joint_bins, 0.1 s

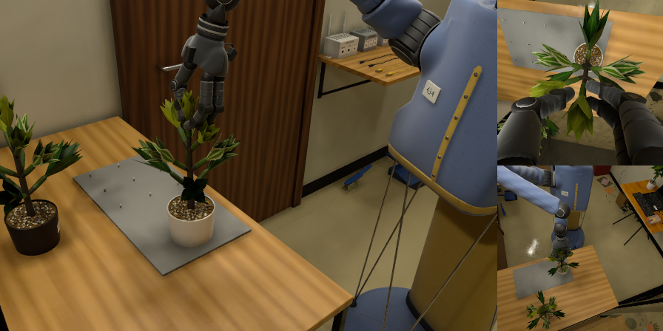R joints 132 23 -115 104 -71 20 56, 792 -58 324, 26 0 -96, -37 92 -11, 17, tips 0 -21 176, 15 19 178, -15 20 178. Torso joints 625. Base. Camera 1019 827 772, -33 -78 -53, -93 36 4

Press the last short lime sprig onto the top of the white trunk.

128 131 129 132 131 123 131 29 128 128 128 128 128 128 128 128 128 128 128 128 128
